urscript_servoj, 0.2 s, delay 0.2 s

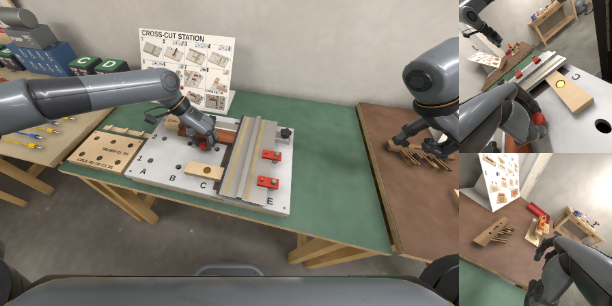R joints 115 107 -118 109 -103 107 -52, 402 -468 194, -1 0 -100, -39 -92 1, 22, tips 17 20 108, 26 73 109, 6 44 75, -13 40 67. L joints 76 64 -79 105 124 -58 -61, 511 89 81, -1 0 -100, 25 97 -1, 22, tips 17 -26 124, 25 -65 125, 6 -64 125, -13 -40 60. Torso joints 621. Base. Head 0 53. Camera 125 0 547, 60 0 -80, 0 -100 0
servoj([2.0078, 1.8712, -2.0516, 1.9077, -1.7974, 1.8635, -0.9071]) # right
rq_move(196) # right
set_thumb([0.017, 0.020, 0.108]) # right
set_index([0.026, 0.073, 0.109]) # right
set_middle([0.006, 0.044, 0.075]) # right
set_ring([-0.013, 0.040, 0.067]) # right
servoj([1.3289, 1.1151, -1.3709, 1.8260, 2.1595, -1.0046, -1.0678]) # left
rq_move(198) # left
set_thumb([0.017, -0.026, 0.124]) # left
set_index([0.025, -0.065, 0.125]) # left
set_middle([0.006, -0.064, 0.125]) # left
set_ring([-0.013, -0.040, 0.060]) # left
set_torso([0.621])
set_base([0.000, 0.000, 0.0000])
set_head([0.0015, 0.9252])

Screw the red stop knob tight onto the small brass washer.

servoj([2.0078, 1.8689, -2.0515, 1.9070, -1.7963, 1.8640, -0.9058]) # right
set_thumb([0.017, 0.019, 0.108]) # right
set_index([0.027, 0.073, 0.108]) # right
set_ring([-0.013, 0.040, 0.066]) # right
servoj([1.3734, 1.2214, -1.3565, 1.8545, 2.1227, -0.9242, -0.8103]) # left
rq_move(236) # left
set_thumb([0.018, -0.040, 0.120]) # left
set_index([0.024, -0.057, 0.123]) # left
set_middle([0.006, -0.057, 0.123]) # left
set_ring([-0.013, -0.041, 0.057]) # left
set_base([0.000, 0.000, 0.0002])
set_head([0.0036, 0.9255])
